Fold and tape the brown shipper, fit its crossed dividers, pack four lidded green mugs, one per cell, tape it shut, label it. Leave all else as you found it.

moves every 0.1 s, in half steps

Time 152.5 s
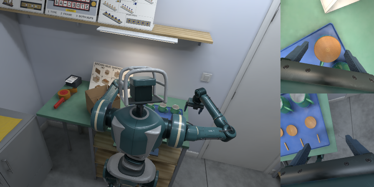C536 R624721501504598520598500480098e649691425 L522757570479594525577500564100e478682511

L500512500509500508500
L500516500511500508500
L500514500511500508500
hold
L502504500
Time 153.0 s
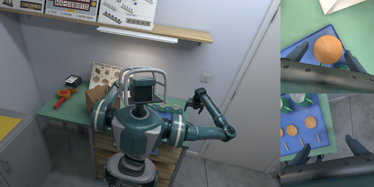C536 R623721501504598520598500480098e648691425 L522759570473591532577500564100e481683511

hold
hold
L500500500500500500464
hold
hold
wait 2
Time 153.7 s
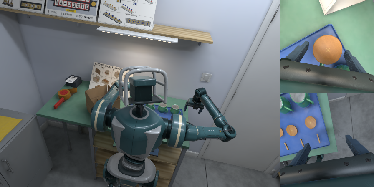C536 R623721501504598520598500480098e649692425 L522760571473591532577500564094e481683510

hold
hold
hold
L498494498
L501468496500508500500e489470504
